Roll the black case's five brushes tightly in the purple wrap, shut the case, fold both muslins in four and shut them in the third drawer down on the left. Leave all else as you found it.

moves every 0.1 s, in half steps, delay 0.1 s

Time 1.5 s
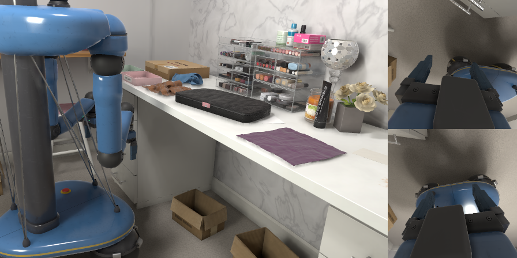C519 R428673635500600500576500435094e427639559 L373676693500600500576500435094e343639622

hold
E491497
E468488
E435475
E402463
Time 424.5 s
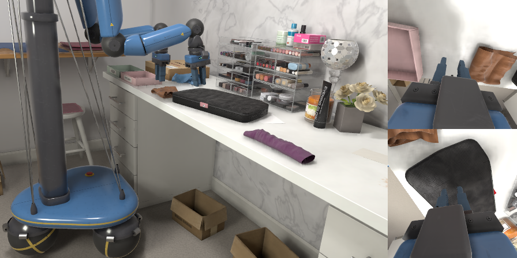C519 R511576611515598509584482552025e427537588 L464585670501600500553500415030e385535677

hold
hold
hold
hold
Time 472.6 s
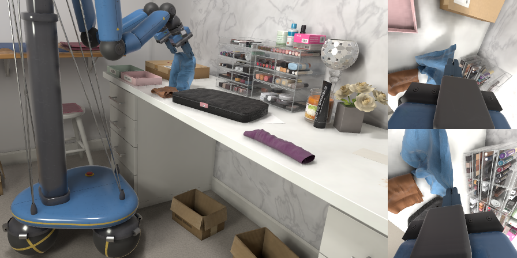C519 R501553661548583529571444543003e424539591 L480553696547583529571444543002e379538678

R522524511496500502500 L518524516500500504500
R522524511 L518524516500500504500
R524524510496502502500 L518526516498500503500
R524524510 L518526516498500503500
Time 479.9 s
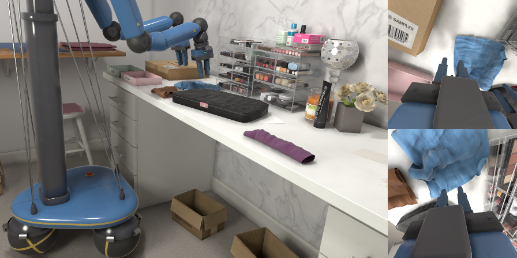C519 R517575662516598510584482551026e447533608 L491570710519598510575492435026e403530687

R487500487497500505500 L484502492503534507500
R488500485498500503500 L484500492504534505500
R487500487498500503500 L484498492504532505500
R487500487498500503500 L484498492503532507500
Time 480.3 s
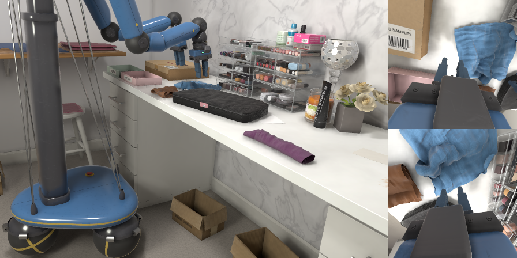C519 R514575659513599508585485551026e446534606 L487570708518598508556497417026e401531687

R487502487498500503500 L484500492503534507500
R488502485497500505500 L484500492503534507500
R488500485 L484500492503532507500
R487500487498500503500 L484500492504532505500
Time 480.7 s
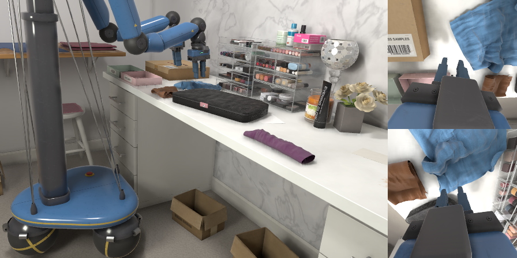C519 R511575656509599506585489552026e444534605 L484570706515599507533501406026e399532686

R487500487498500503500 L484500492504532505500
R485500486497500505500 L481500493503532507500
R485500486497500505500 L481498493503534507500
R487500487498500503500 L484498492504534505500
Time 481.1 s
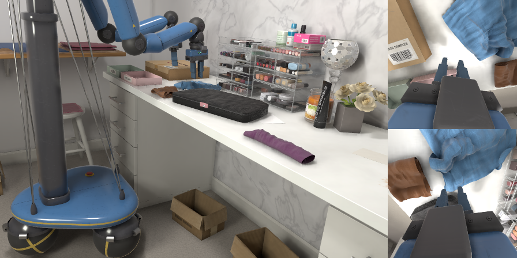C519 R508576653506600504585493552026e443535604 L480570705512599506508505400026e397533685

R488502485498500503500 L485500493503532507500
R489502487498500503500 L483500494503532507500
R488500488498500503500 L484498495502530504500
L490500496501518503500
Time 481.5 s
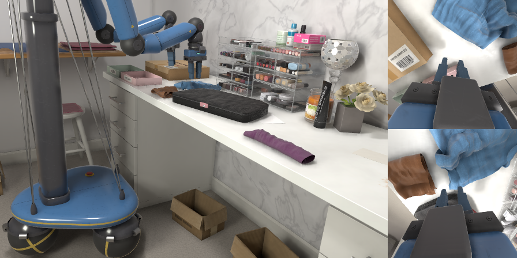C519 R506576650504600502585495552026e442536602 L476570703509599506482507402026e396534685

R497500498
hold
hold
R503504499499502502500 L508510479500512504500
R507508497498502503500 L517522461498522508500
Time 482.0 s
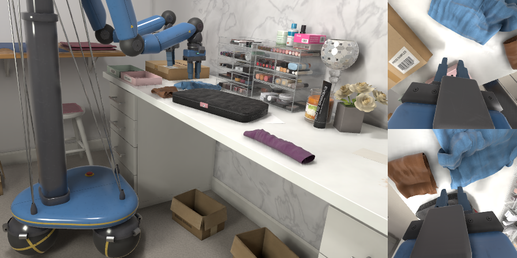C519 R505576650503600502585496552026e441536602 L475570703509599505477507403026e395534685

R507510497498502503500 L521526454498526508500
R507512497498504503500 L521524454496526507500
R507510497 L520524456496526507500
R507510497499502502500 L519526458496524507500
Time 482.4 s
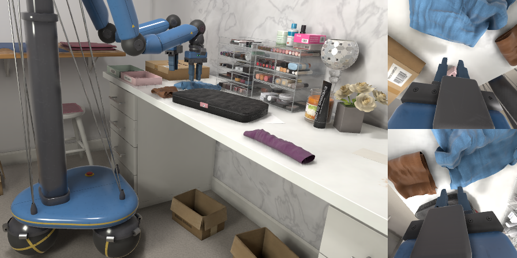C519 R506578649501600500587499550026e443535603 L479575694503600502459503409026e400532683

R508516498499502502500 L519526458497520505500
R510520499 L521526461499516502500
R510522499500502500500 L522526464500514500500
R508520498500504500500 L519524465501512498500
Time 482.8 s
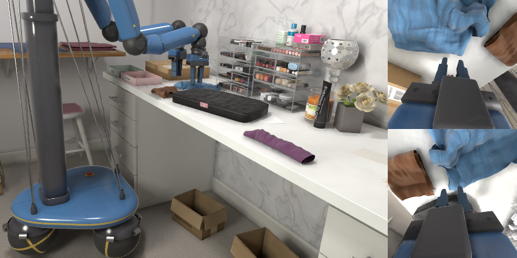C519 R508582649500600500587501549026e444535603 L484581685500600500445500416026e405530680

R505512499 L511514478
R500502500 L501504494500502500500
hold
hold
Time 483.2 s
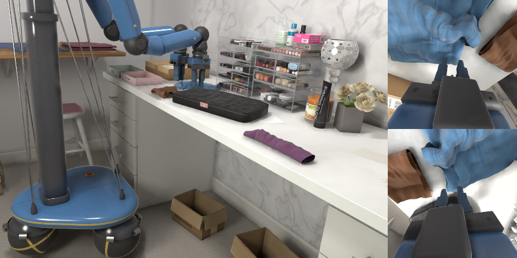C519 R510585648499600500588501547026e445535603 L487585680500600501440501420026e407529679

hold
L500500500
R500506500 L501506498
R501518498 L501518498498500499500
